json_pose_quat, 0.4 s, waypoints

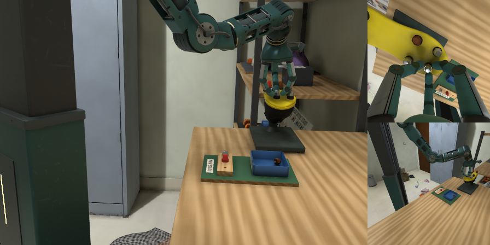R 618 -106 1006, 13 -3 -99, -80 -59 -9, 22, tips 0 -21 154, 16 9 152, -17 10 152. Base. Camera -434 -690 1207, 71 66 -25, 68 -73 1
{"arm": {"position": [0.618, -0.106, 1.006], "rotation": [0.015, -0.890, 0.450, -0.066], "gripper": 0.022, "thumb": [0.000, -0.021, 0.154], "index": [0.016, 0.009, 0.152], "middle": [-0.017, 0.010, 0.152]}, "base": [0.000, 0.000, 0.000]}

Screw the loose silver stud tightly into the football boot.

{"arm": {"position": [0.619, -0.106, 1.007], "rotation": [-0.011, -0.998, 0.008, -0.067], "gripper": 0.023, "thumb": [0.000, -0.020, 0.152], "middle": [-0.017, 0.010, 0.153]}}
